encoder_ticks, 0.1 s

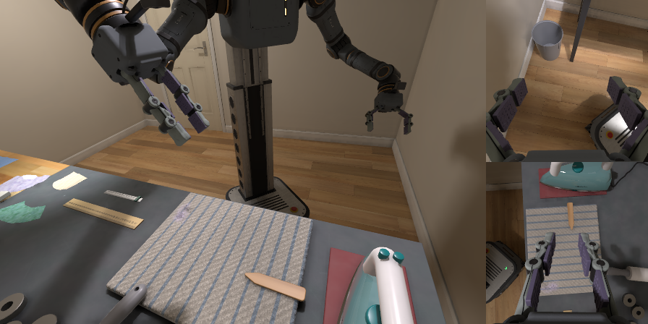R joints 38 43 77 64 -94 138, 619 -404 1058, 44 37 -82, 64 -77 -1, 33. L joints -23 43 105 75 -39 139, 458 276 814, 58 -47 -67, -55 -83 10, 106. Torso joints 745. Camera 931 -432 1172, -81 28 -52, 38 92 -9
2485,2536,2923,2772,981,3613,33,1790,2535,3238,2897,1604,3630,106,745

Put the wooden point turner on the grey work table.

2609,2404,2793,2616,977,3572,33,1788,2538,3239,2901,1606,3628,106,745
